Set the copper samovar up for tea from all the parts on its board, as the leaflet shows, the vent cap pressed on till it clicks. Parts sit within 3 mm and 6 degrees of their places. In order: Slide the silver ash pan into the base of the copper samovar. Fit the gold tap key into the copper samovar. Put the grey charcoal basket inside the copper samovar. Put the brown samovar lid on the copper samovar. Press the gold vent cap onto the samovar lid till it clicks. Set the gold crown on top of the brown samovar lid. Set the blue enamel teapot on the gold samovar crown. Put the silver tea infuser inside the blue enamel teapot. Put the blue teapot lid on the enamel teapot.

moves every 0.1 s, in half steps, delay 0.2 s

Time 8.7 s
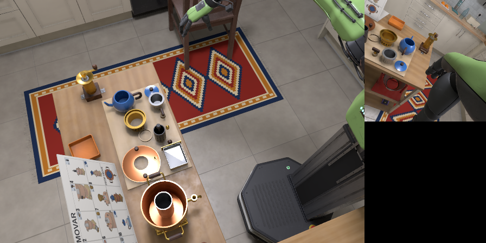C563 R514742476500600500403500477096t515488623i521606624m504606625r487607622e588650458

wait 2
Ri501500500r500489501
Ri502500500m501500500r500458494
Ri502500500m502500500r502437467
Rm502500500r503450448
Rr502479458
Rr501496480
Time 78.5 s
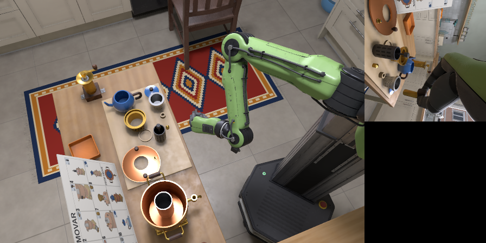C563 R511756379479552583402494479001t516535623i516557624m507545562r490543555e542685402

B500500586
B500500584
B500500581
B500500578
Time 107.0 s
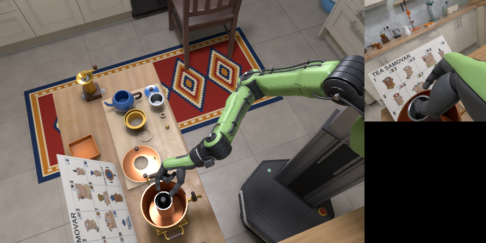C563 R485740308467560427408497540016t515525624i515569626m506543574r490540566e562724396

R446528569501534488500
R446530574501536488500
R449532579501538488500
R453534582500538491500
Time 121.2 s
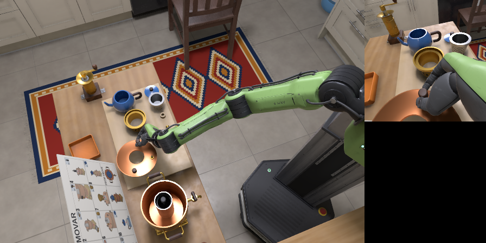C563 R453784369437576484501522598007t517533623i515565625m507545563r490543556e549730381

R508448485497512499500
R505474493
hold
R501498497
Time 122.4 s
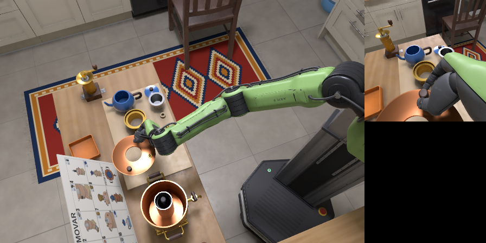C563 R455764364437578493514521597007t515532623i515565625m507545563r490543556e546723379

R501446497e497452499
R501452497497500499500t505521492e498454496
R501452497e498454496
R501452497e499454498
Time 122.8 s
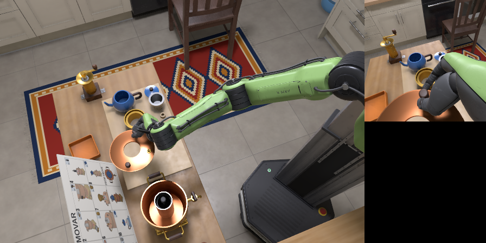C563 R455751364437577493515520597007t514532623i515565625m507545563r490543556e545712379

R501452497e499454498
R501454497e499454498
R501462497e501456497
R501476497e499470498
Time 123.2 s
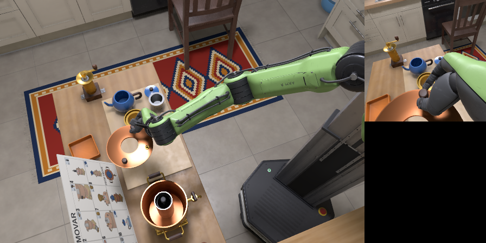C563 R455741364437578493515520597007t515532623i515565625m507545563r490543556e545702379

hold
hold
hold
R498496496
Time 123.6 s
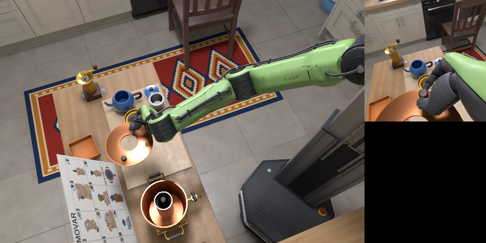C563 R456737364437578493515521597007t515532623i515565625m507545563r490543556e546696379

hold
B500500502
B500500513
B500500531
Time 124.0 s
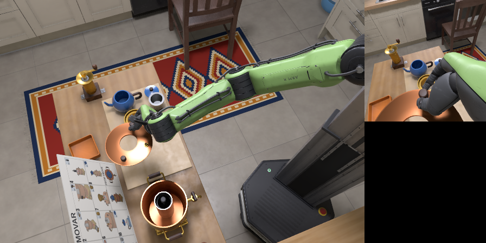C563 R455737364437578493515521597007t515532623i515565625m507545563r490543556e546696379

R500498491 B500500549
B500500560
B500500564
B500500559
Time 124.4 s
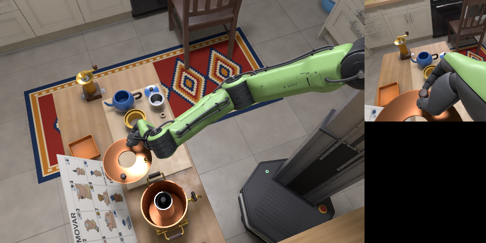C563 R454737345439578486505521598007t515532623i515565625m507545563r490543556e543696371

B500500547
B500500529
hold
R498498500
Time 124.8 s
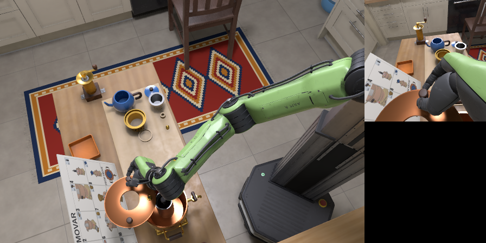C563 R457737314441578477490521597007t515532623i515565625m507545563r490543556e540696352

hold
hold
hold
hold
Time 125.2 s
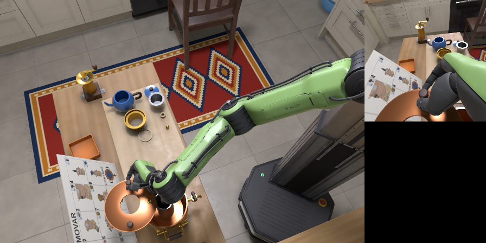C563 R456737313441578477489521597007t515532623i515565625m507545563r490543556e540696350

R516492497
R529486493498502500500e506508509
R551484489e507522515
R570490484
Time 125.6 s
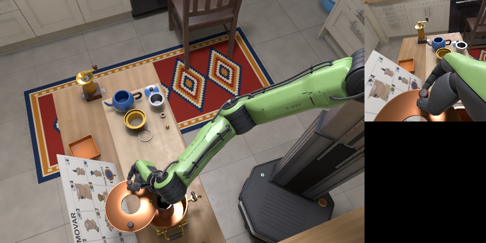C563 R458736313441578477489521597007t515532623i515565625m507545563r490543556e540695351

R580490492500500500500
R588502507502500500500
R569516525509498494500
R545528535514496491500
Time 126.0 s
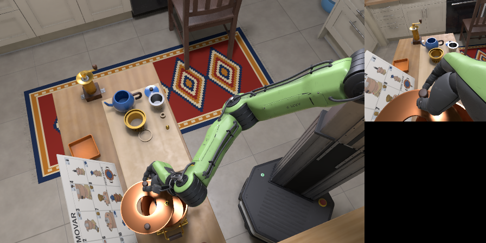C563 R472734311440577478490519598007t516532623i515565625m507545563r490543556e543699356

R520534524510494492500
R504534507503496493500
R500522498
hold
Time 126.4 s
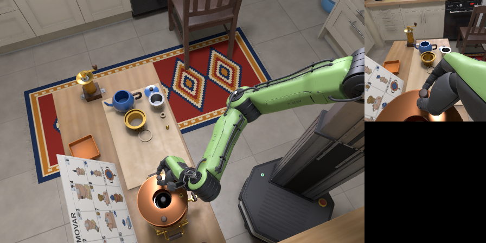C563 R481740318444581483487512598007t515532623i515565625m507545563r490543556e547701363

R503500495
R503500497
hold
hold
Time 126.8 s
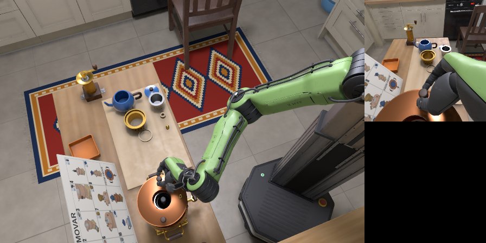C563 R480742317445582483487512598007t516532623i515565625m507545563r490543556e548702363

R499502496498494500500
R497504497498488500500
R495504497500484500500
R495504497500482500500
